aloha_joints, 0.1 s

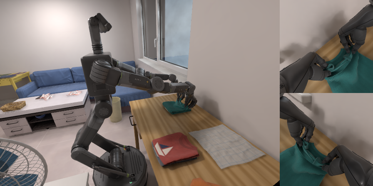R joints 64 -5 -36 18 44 -54 0, 645 -35 810, -26 18 -95, 94 27 -21, 1, tips 14 35 125, 21 50 125, 4 54 125, -11 46 120, -28 49 109. L joints 60 4 -42 32 49 -58 5, 643 87 810, -25 -19 -95, -95 23 21, 0, tips 16 -39 125, 22 -53 126, 5 -56 126, -12 -53 120, -28 -49 109. Torso joints 338. Base. Camera 89 -903 1362, 16 91 -39, 98 -21 -7
[1.049, 0.076, -0.725, 0.550, 0.853, -1.008, 0.079, 0.00, 0.016, -0.039, 0.125, 0.022, -0.053, 0.126, 0.005, -0.056, 0.126, -0.012, -0.053, 0.120, -0.028, -0.049, 0.109, 1.124, -0.090, -0.620, 0.311, 0.772, -0.940, -0.008, 0.02, 0.014, 0.035, 0.125, 0.021, 0.050, 0.125, 0.004, 0.054, 0.125, -0.011, 0.046, 0.120, -0.028, 0.049, 0.109, 0.338, 0.000, 0.000, 0.000]

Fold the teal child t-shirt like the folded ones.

[1.046, 0.080, -0.726, 0.558, 0.852, -1.010, 0.081, 0.00, 0.020, -0.074, 0.108, 0.019, -0.033, 0.117, 0.005, -0.046, 0.121, -0.012, -0.053, 0.121, -0.028, -0.049, 0.109, 1.124, -0.090, -0.620, 0.311, 0.771, -0.941, -0.008, 0.00, 0.019, 0.069, 0.110, 0.019, 0.031, 0.117, 0.004, 0.047, 0.121, -0.011, 0.046, 0.120, -0.028, 0.049, 0.109, 0.338, 0.000, 0.000, 0.000]
